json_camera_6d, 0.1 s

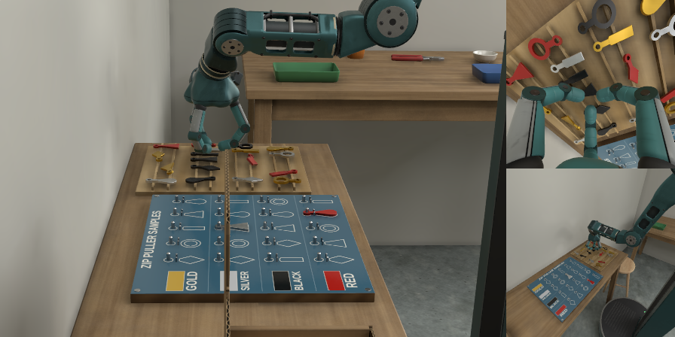R -76 -33 1523, -1 94 33, 54 28 -79, 21, tips 0 -19 136, 16 9 137, -16 10 136. Base. Camera 1302, 2 -95 -33
{"arm": {"position": [-0.076, -0.033, 1.523], "rotation": [0.842, -0.167, 0.513, 0.540, 0.285, -0.792], "gripper": 0.021, "thumb": [0.000, -0.019, 0.136], "index": [0.016, 0.009, 0.137], "middle": [-0.016, 0.010, 0.136]}, "base": [0.000, 0.000, 0.000]}

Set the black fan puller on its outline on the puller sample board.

{"arm": {"position": [-0.078, -0.027, 1.526], "rotation": [0.846, -0.158, 0.509, 0.532, 0.282, -0.798], "gripper": 0.022, "thumb": [0.000, -0.020, 0.136], "index": [0.016, 0.009, 0.137], "middle": [-0.016, 0.010, 0.136]}, "base": [0.000, 0.000, 0.000]}
